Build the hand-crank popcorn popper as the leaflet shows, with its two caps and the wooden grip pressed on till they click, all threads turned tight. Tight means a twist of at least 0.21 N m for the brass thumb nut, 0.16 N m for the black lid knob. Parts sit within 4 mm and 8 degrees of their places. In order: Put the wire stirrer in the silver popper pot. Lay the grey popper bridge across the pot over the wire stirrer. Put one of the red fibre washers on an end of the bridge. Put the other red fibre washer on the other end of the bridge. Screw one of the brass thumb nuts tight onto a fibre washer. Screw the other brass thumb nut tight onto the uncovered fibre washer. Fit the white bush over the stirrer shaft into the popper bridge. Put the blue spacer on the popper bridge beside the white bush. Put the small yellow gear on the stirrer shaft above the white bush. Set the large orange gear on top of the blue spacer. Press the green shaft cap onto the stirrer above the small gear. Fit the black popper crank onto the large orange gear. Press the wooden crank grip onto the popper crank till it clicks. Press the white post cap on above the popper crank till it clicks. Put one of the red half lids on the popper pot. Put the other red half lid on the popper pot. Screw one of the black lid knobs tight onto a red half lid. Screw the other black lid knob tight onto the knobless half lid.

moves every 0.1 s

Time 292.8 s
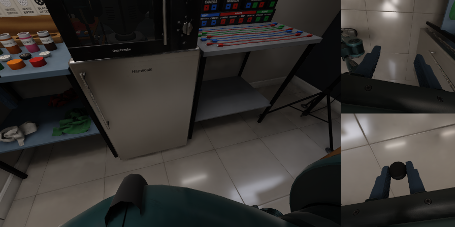C545 R599717283501598521403506475028e611596239 L393573317500600500494500600060e374518244 E487546

R500479500e500479500 L500480500e500479500
R500479500e500479500 L500480500e500479500
R501479500e500479500 L500479500e500479500
R500480500e500480500 L500480500e500479500
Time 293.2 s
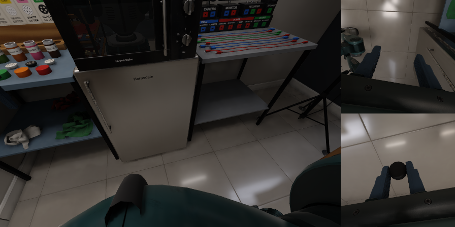C545 R599717283501598521403506475028e611596239 L393573317500600500494500600060e374518244 E487546

R500481500e500481500 L500480500e500480500
R500481500e500481501 L500481500e500481500
R500480500e500480500 L500480500e500481500
R500480500e500480500 L500480500e500480500
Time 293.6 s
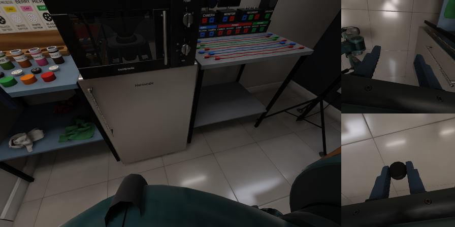C545 R599717283501598521403506475028e611596239 L393573317500600500494500600060e374518244 E487546

R499480500e500480500 L500480500e500480500
R500479500e500480500 L500479500e500480500
R500479500e500479500 L500479500e500479500
R500480500e500480500 L500480500e500479500
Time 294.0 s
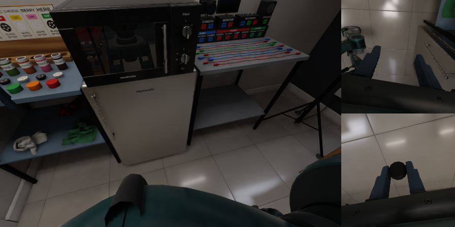C545 R599717283501598521403506475028e611596239 L393573317500600500494500600060e374518244 E487546

R500481500e499481500 L500481500e500480500
R500480500e500480500 L500480500e500480500
R500480500e500480500 L500480500e500480500
R500480500e500480500 L500481500e500481500
